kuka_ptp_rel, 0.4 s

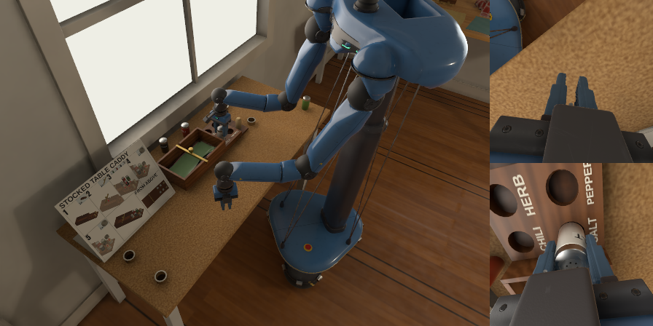R joints 9 9 95 0 -104 127, 487 -279 845, 0 -1 -100, -70 71 0, 41. L joints -6 17 82 0 -99 96, 538 169 833, 0 0 -100, 100 0 0, 17. Torso joints 717. Base. Camera 647 1031 2050, -14 -66 -74, -98 20 1

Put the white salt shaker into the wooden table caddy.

R: PTP_REL {A1 0.03, A2 -0.15, A3 -1.31, A4 0.15, A5 1.42, A6 -0.13}
R: GRIP(30.6)
